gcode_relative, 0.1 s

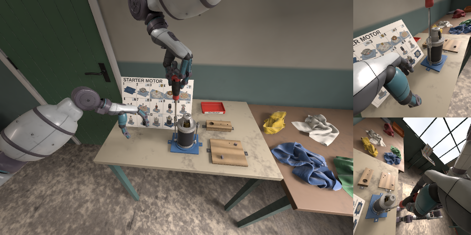R 648 51 373, -21 6 -98, -44 -90 4, 11, tips 23 37 152, 24 82 154, 9 55 79. L 618 244 126, -18 -25 -95, -81 58 0, 84, tips 22 -6 153, 34 -110 155, 9 -110 154. Base. Camera 205 7 611, 72 7 -69, 9 -100 0

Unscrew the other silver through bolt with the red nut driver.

T1 G91 G1 X0.7 Y-0.7 Z0.4 A0.1 B0.1 C12.4 S0.3
T2 G91 G1 X0.0 Y0.0 Z0.0 A0.0 B0.0 C0.0 S84.5
